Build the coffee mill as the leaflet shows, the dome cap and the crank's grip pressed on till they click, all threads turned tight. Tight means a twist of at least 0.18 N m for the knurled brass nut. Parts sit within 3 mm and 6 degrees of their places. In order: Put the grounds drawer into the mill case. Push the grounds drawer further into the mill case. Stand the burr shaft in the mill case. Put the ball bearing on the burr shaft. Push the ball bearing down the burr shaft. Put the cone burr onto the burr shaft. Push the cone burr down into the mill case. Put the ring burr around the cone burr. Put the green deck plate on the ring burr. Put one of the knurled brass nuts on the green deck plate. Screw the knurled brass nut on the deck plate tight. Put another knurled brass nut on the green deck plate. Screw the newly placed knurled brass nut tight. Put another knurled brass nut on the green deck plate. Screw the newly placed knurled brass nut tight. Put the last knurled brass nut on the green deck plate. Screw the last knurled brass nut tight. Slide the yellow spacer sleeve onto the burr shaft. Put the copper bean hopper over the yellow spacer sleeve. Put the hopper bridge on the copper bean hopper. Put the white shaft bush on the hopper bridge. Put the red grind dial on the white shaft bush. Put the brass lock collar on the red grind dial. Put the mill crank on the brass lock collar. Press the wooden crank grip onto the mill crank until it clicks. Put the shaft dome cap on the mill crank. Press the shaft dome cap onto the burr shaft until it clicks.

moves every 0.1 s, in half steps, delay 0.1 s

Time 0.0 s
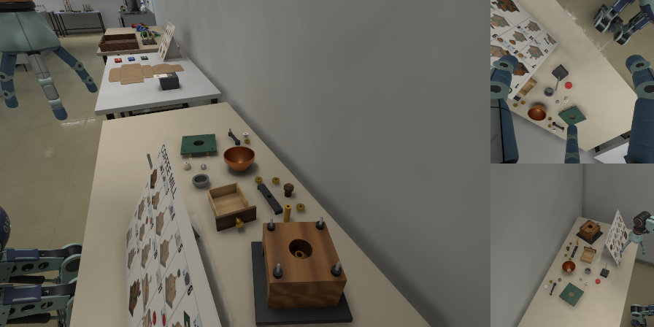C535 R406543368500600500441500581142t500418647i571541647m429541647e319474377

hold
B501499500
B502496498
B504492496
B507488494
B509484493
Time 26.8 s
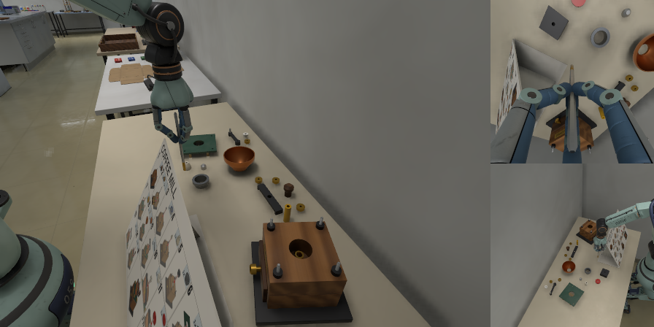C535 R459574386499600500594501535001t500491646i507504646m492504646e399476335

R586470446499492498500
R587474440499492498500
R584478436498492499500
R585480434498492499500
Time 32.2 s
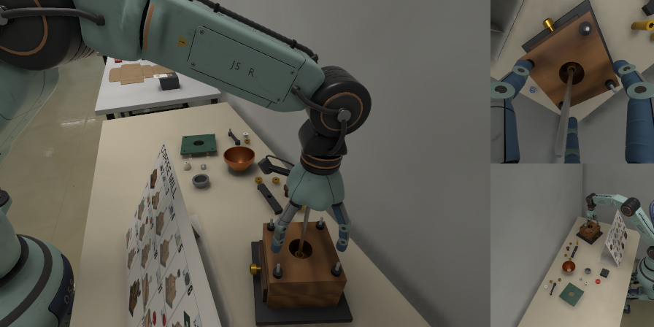C535 R527592328498600501585501552129t500427650i563536650m437536650e445503328

Rm495503498
Rt500499499i502501499
R500494500t500508500i494497500m506497500
R498476499500498500500t500513500i490494500m510494500
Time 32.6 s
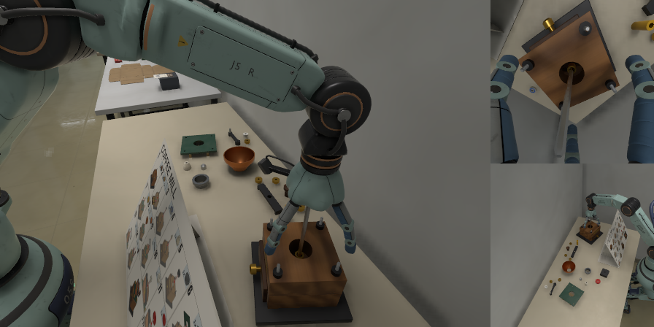C535 R527592328498600501585501552142t500419647i570540647m429541647e445503328

R489456491500496500500t500512499i491495499m509495499
R475440472500492500500t500508499i492495499m508495499
R465436452500490500500t500505499i491495499m509495499
R464448431500488500500t500504500i490494500m510494500
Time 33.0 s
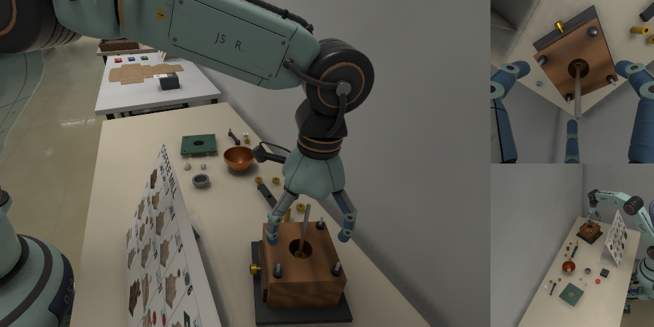C535 R523581324499600501583501556118t500433647i558533647m442533647e441499326

R469468415500486500500t500505500i489494500m511494500
R482494407500486500500t500507500i489494500m511494500
R496522406500484500500t500508500i490494500m510494500
R511548416498484501500t500508500i490494497m510494497
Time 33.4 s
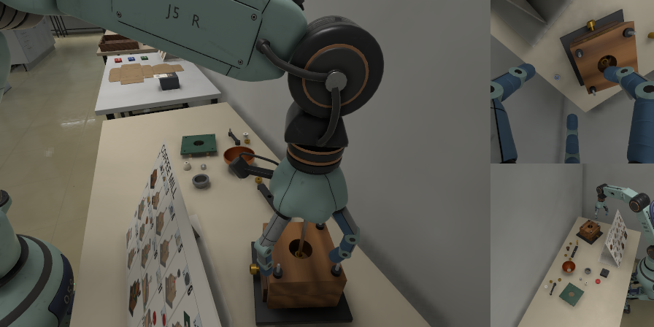C535 R518577305499600501577500564093t500440646i545526647m455526647e435493321

R522566431498484501500t500508500i490494493m510494493
R531580447498484501500t500509500i489494489m511494489
R536588460499484498500t500509500i489494489m511494489
R538590472499484498500t500512494i490494493m510494493
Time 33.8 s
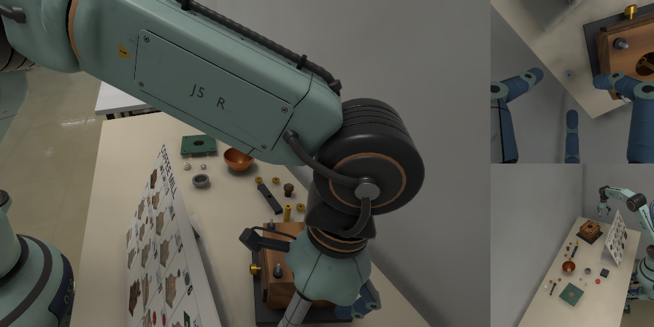C535 R523592291499600501568500573064t500451646i531518638m469518638e443501313

R538590481499486498500t500512491i497498497m504498497
R538596489499486498500t500512488i497498499m503498499
R536592496499488498500t500511491
R529582500498490499500t500507497i498499499m502499499
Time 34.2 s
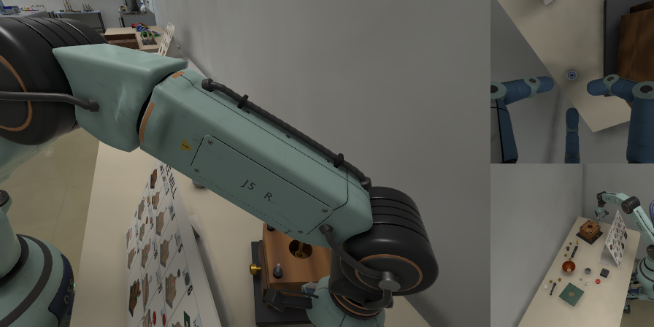C535 R531612287499600501559500581044t500467636i525514633m476514633e453515309

R519570501498492499500t500498504i495497498m505497498
R509554502t500495503i499500500m501500500
R502534501499498498500t500501497
R500514500t500504496
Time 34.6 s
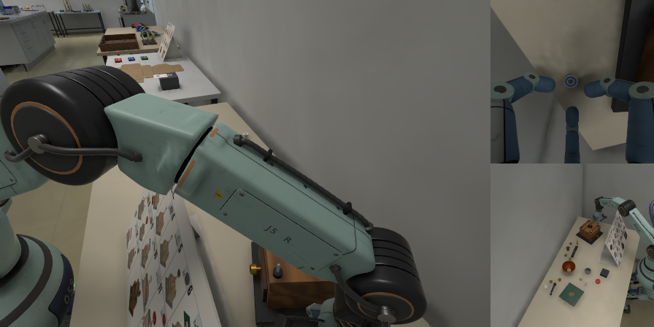C535 R535626287499600500555501583039t500467637i522513632m478513632e459526308

R500504500t500504497
Rt500503499
hold
R500504500
R498520499502500501500
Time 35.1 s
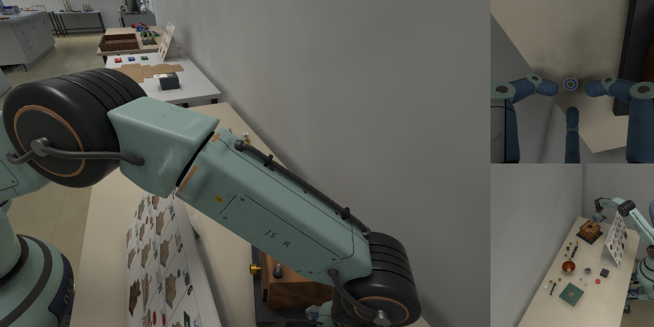C535 R535627287500600500555500583037t500473633i523513632m477513633e459527308

R495534497
R497534497500500500500
R500526500t500505500i496497500m504497500
R501514502
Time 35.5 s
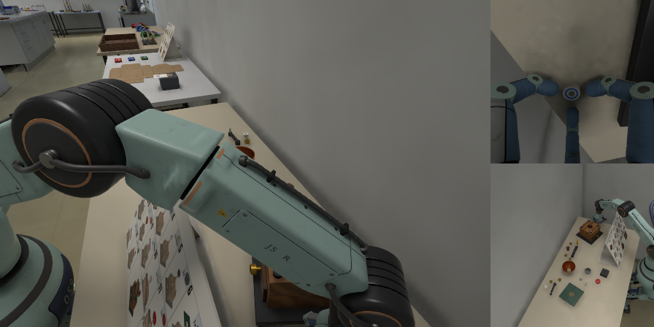C535 R534633287499600501555500583037t500473633i523513632m477513633e460529307

R500506500t500504500i496497500m504497500
Rt500503500i496498500m504498500
Rt500503500i496498500m504498500
R500502500t500503500i496498500m504498500
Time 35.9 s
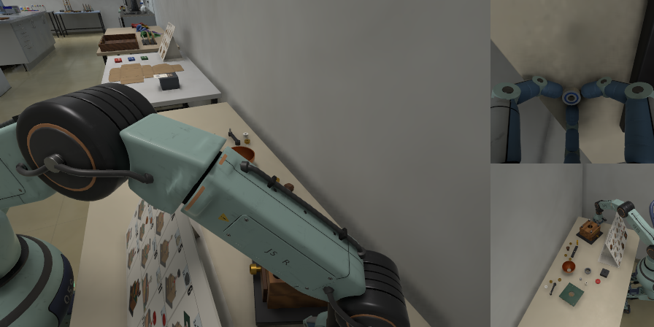C535 R534635287499600500555500583026t500478632i518510632m482510632e461530307

Rt500503500i496498500m504498500
Rt500504500i496498500m504498500
Rt500501499i498499498m502499498
Rt500503497i495497496m505497496
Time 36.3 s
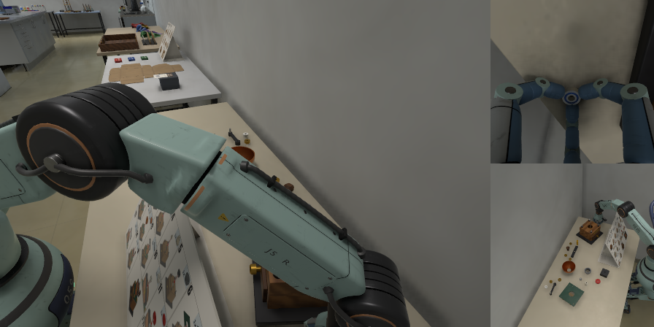C535 R534635287499600500555500583020t500481633i515509633m485509633e461530307

Rt500505496i492495494m508495494
hold
hold
R500484500
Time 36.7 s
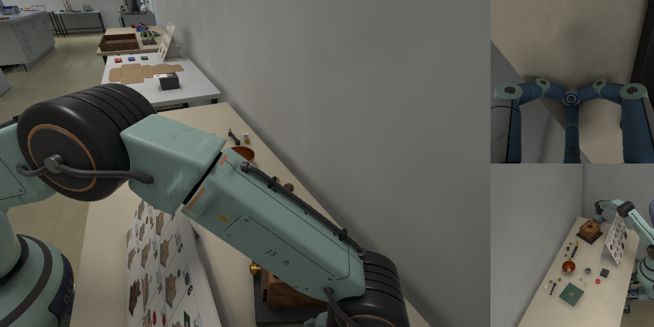C535 R534635287499600500555500583018t500482631i514508631m486508631e461530307

R500460500500502500500
R499430502500504500500
R495406506500508500500
R493394512500512500500
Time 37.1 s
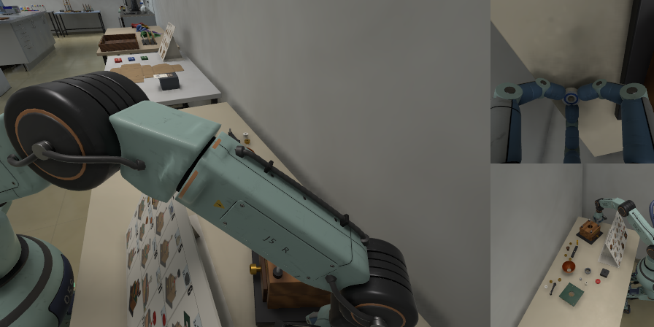C535 R534627287499600500556500583017t500482631i514508631m486508631e459526308

R493392519501514502500
R493394525501514502500
R490394532501514502500
R488396539500516500500
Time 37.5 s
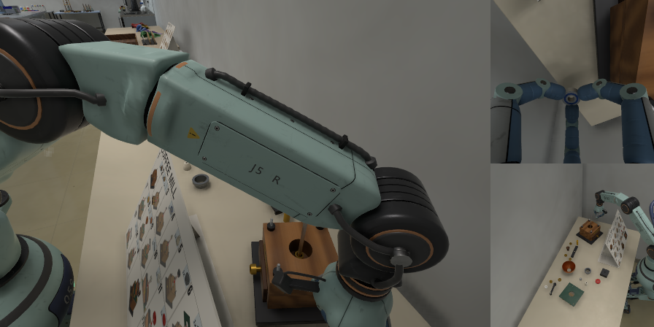C535 R533603291499600500564500577017t500482631i514508631m486508631e453514311

R490400545500516500500
R490404551501516502500
R489408557501516502500
R488418566501514502500
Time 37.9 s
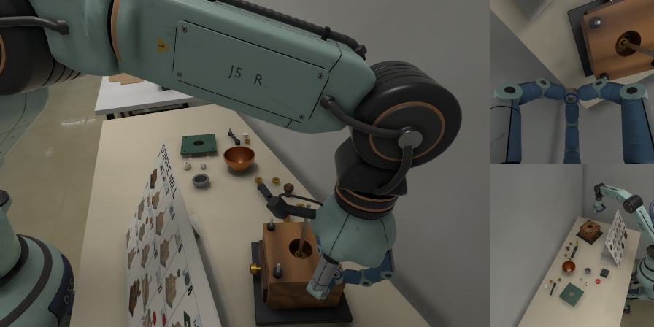C535 R530581301500600500573500568017t500482631i514508631m486508631e446505316

R487424577500514500500
R487446583500512500500
R487474585501510502500
R492502565501506502500
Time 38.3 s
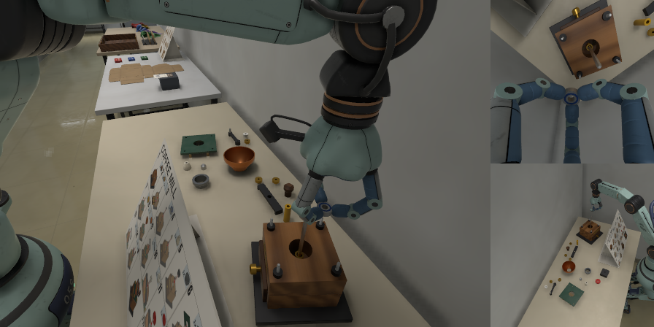C535 R528565316500600500580500561017t500482631i514508631m486508631e441499323

R496520537
R496520516500502500500
R499508504
R500502500502500499500
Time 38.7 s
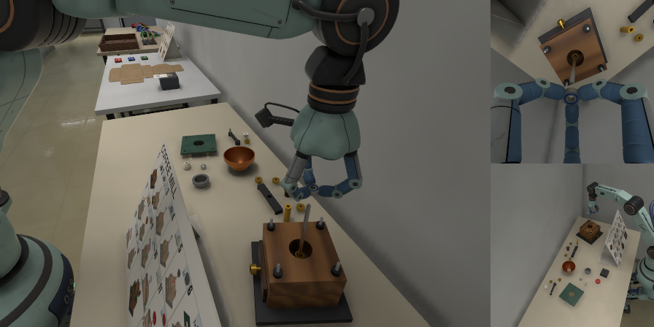C535 R526568326499600500582501558017t500482631i514508631m486508631e440498327

hold
R500500500
R500510500
R499524498
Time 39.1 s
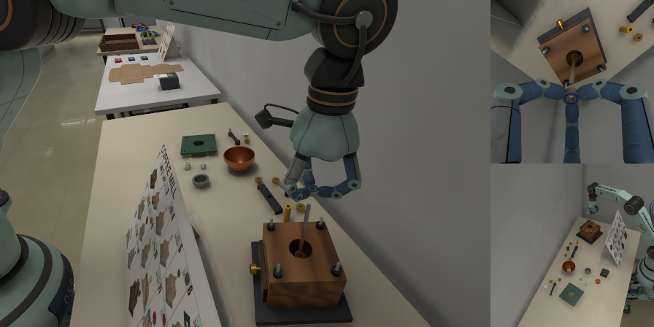C535 R526568326499600500582501558017t500482631i514508631m486508631e440498327

R501530498
R500528500
R501522502
R501516502
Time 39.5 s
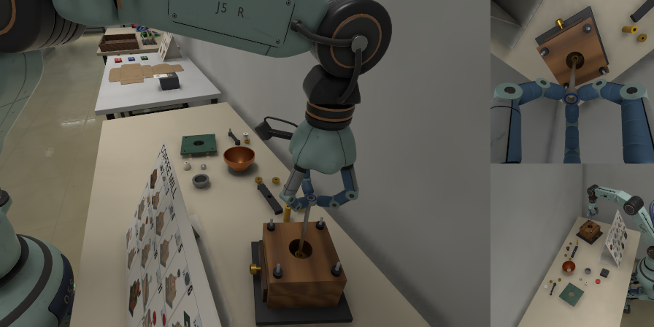C535 R526574326499600500582501558017t500482631i514508631m486508631e441499327

R500510500
hold
hold
Rt500504498i494495496m507497496
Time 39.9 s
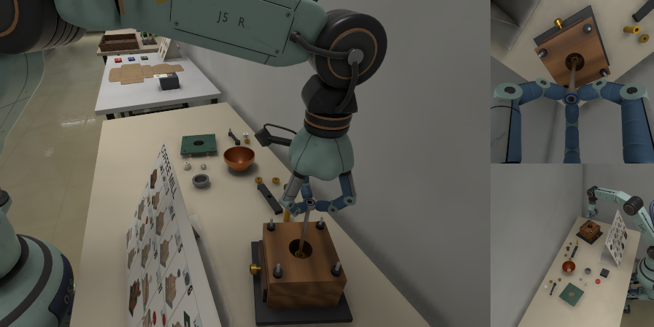C535 R526576326499600500582501558018t500482632i514508631m486508631e441499327

Rt500502499i497498498m503499498
Rt500499500i500501500m499500500
Rt500497500i502501500m498501500
Rt500497500i503501500m497501500
Ri502501500m498501500
hold
Ri502501500m498501500
Rt500500501i502501501m498501501
R500496500m499501501
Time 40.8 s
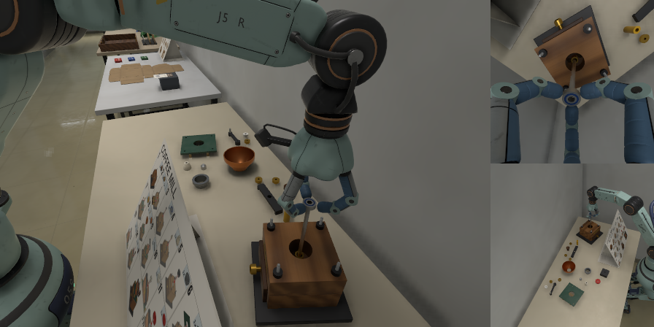C535 R526576326499600500582501558026t500478632i518510632m482510632e441499327

R500490500m499501501
R499486498
R499486498t500503500i498499500m502499500
R500490500t500505500i496498500m504498500
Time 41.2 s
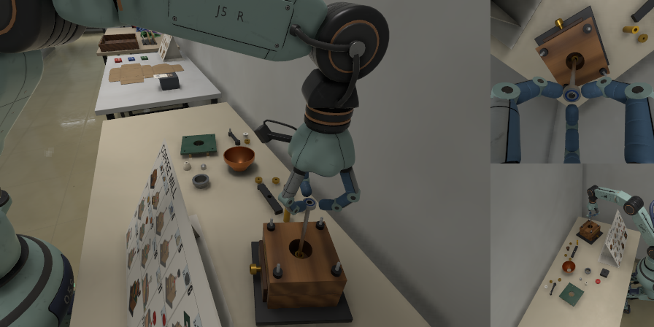C535 R526574326499600500582500558027t500478633i518511633m481511633e441499327

R500494500t500505500m504498500
Rt500504500i496498500m504498500
Rt500500499i498499499m502499499
R500502500t500508495i488493492m512493492
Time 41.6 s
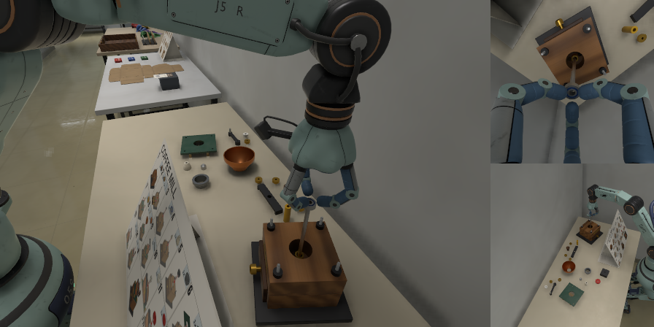C535 R526573326499600500582501558017t500484632i514508633m485508633e440499327

R500506500t500501500i498499499m502499499
R500510500t500508495i489493492m512494492
R500514500t500498503i504502504m496502504
R500514500
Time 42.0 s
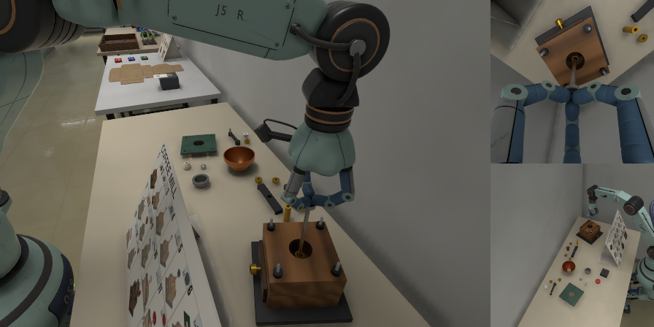C535 R526574326499600500582501558001t500490629i507503628m493504628e441499327

R500516500t500495504
R501524502t500495504i505504504m494504504
R501532502t500494505i506504505m494504505
R502536499t500493506i507505506m493505506
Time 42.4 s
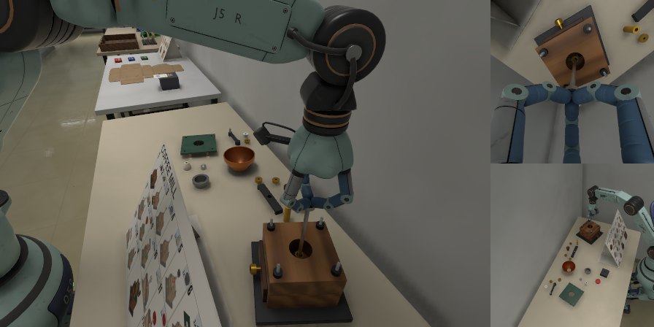C535 R526575326500600500582500558004t500489629i508504629m491504629e441499327

R502536499t500493506i507505506m493505506
R500532500t500493506i507505506m494505506
R501530502t500493506i506504506m494504506
Ri506504506m494504506
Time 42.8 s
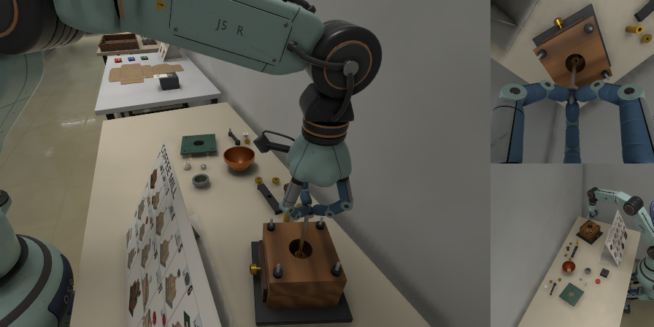C535 R526579326500600500582500558011t500487631i511507631m488507631e441499327

Rt500491505i509505505m491505505
R500512500t500485504i514508504m486508504
R500502500t500485503i513507503m486508504
R500488500t500495499i502501498m488507503
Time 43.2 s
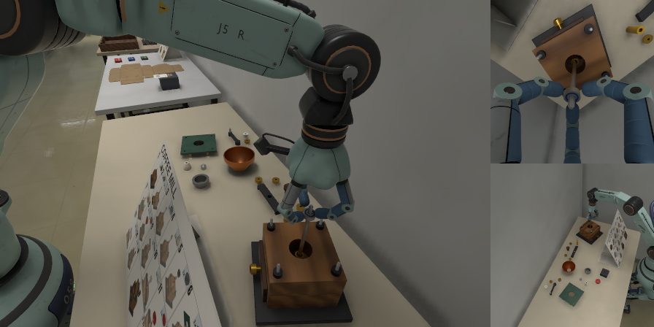C535 R526580326499600500582500558031t500475636i521513636m482511633e441500327

R500478500t500504497i496498497m497501500
R500482500t500506497i495497497m505497497
R500492500m507496497
Rm505497498
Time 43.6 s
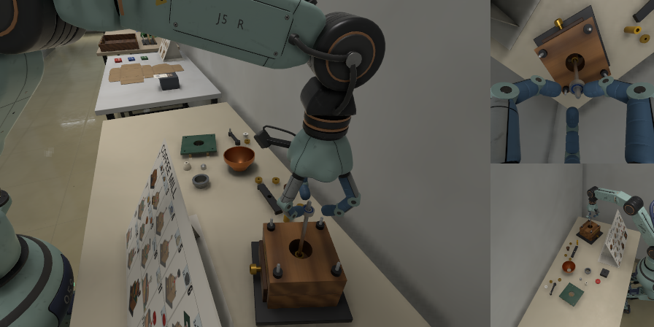C535 R526576326499600500582500558033t500477633i520512633m477514634e441499327

Rt500501500
hold
hold
hold
R497480505t500497500i503501500m498501500
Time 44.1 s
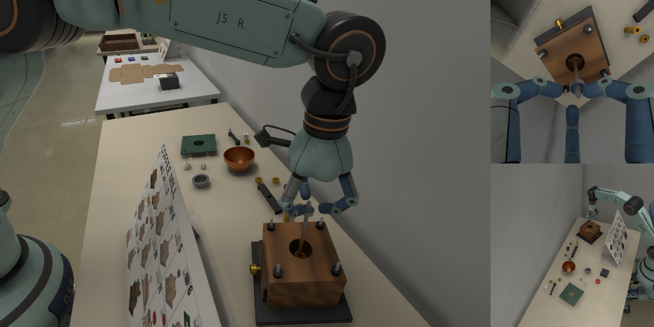C535 R526576326499600500582501558029t500478633i519511632m480512633e441499327

R492462515500502500500t500493500i506503500m495503500
R476456540499504498500t500494500
R460466564500506500500
R447482578500506500500
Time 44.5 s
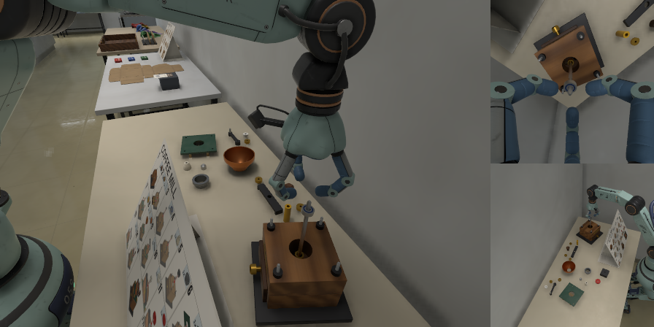C535 R523569332500600500583500556040t500472633i524514633m476514633e437496328

R441502584500508500500
R437514585500510500500
R438522582501510502500
R438528582501510502500
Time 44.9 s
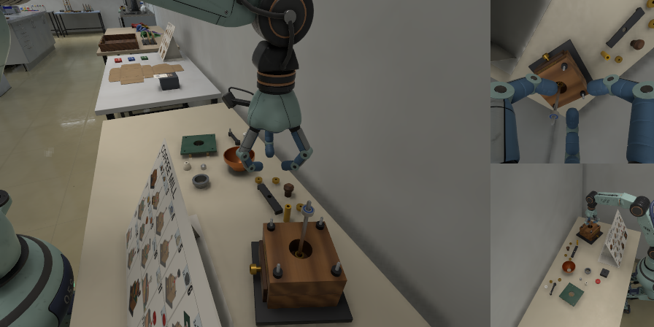C535 R510570350500600500586500551041t500471633i525514633m476514633e427489334

R437532583500510500500
R437534578500510500500
R437536578502512501500
R441538575502512501500
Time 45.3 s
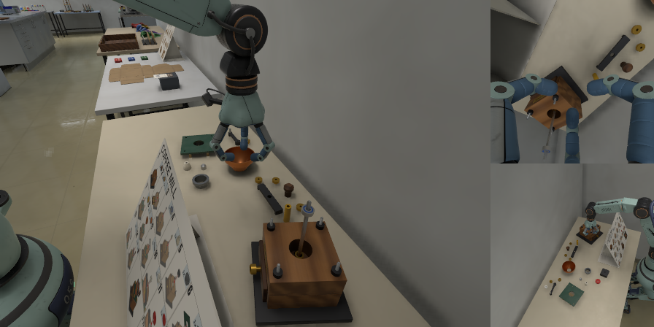C535 R496577368500600499590500544041t500471633i525514633m475514633e420485339

R439542576500512500500
R439542576500512500500
R439542576502512501500
R438544574502512501500
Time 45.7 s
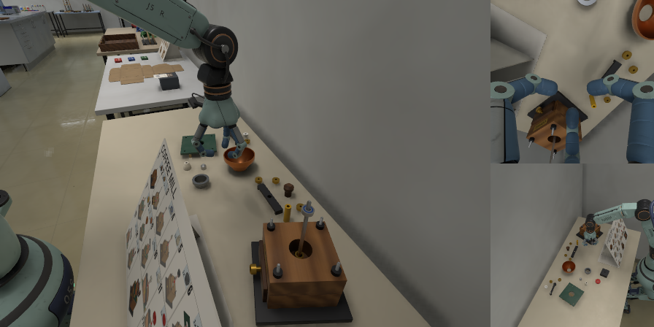C535 R482586384500600499594500535041t500471633i525514633m475514633e416484343

R440546574500512500500
R439546576500512500500
R441546575502512499500
R441548575502510501500
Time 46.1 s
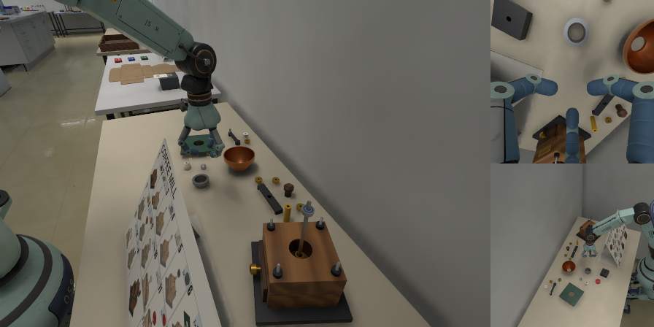C535 R469596401500600499597500526041t500471633i525514633m475514633e415486350

R442548573502510501500
R442550573500510500500
R444550572500510500500
R444554572502508499500
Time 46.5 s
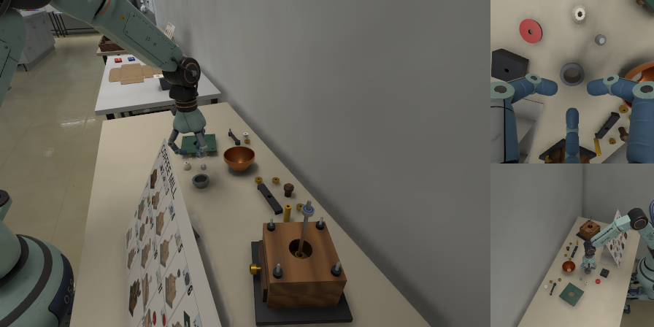C535 R456607417500600498598500518041t500471633i525514633m475514633e416490360

R449556569502506499500
R456558558502506501500
R468558547502506501500
R481550528
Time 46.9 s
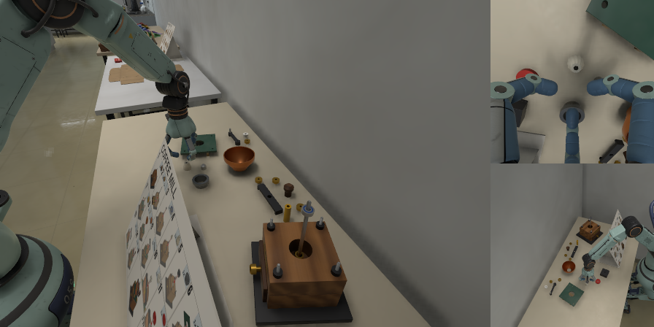C535 R446619431500600499599500513041t500471633i525514633m475514633e416498372

R493536512500502500500
R499518504
hold
hold
